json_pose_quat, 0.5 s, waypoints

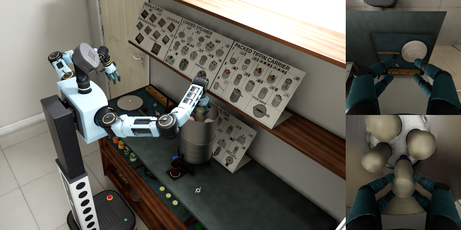R 569 -334 386, 27 12 -96, -43 90 -1, 34, tips 19 -25 131, 19 25 131, -19 22 130, -19 -21 130. L 381 312 333, 29 0 -96, 0 100 0, 43, tips 19 29 131, 19 -30 131, -19 -29 130, -19 29 131. Base. Camera -360 -1163 1317, 52 59 -62, 78 -63 5
{"right": {"position": [0.569, -0.334, 0.386], "rotation": [0.146, -0.219, 0.964, 0.030], "gripper": 0.034, "thumb": [0.019, -0.025, 0.131], "index": [0.019, 0.025, 0.131], "middle": [-0.019, 0.022, 0.130], "ring": [-0.019, -0.021, 0.130]}, "left": {"position": [0.381, 0.312, 0.333], "rotation": [0.148, -0.002, 0.989, 0.000], "gripper": 0.043, "thumb": [0.019, 0.029, 0.131], "index": [0.019, -0.030, 0.131], "middle": [-0.019, -0.029, 0.130], "ring": [-0.019, 0.029, 0.131]}, "base": [0.000, 0.000, 0.000]}

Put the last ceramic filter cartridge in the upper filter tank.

{"right": {"position": [0.568, -0.334, 0.375], "rotation": [0.146, -0.219, 0.964, 0.031], "gripper": 0.019, "thumb": [0.019, -0.008, 0.126], "index": [0.021, -0.002, 0.120], "middle": [-0.017, 0.001, 0.122], "ring": [-0.017, 0.000, 0.122]}, "left": {"position": [0.380, 0.312, 0.333], "rotation": [0.149, -0.003, 0.989, 0.000], "index": [0.019, -0.029, 0.131], "middle": [-0.019, -0.029, 0.131], "ring": [-0.019, 0.030, 0.131]}}
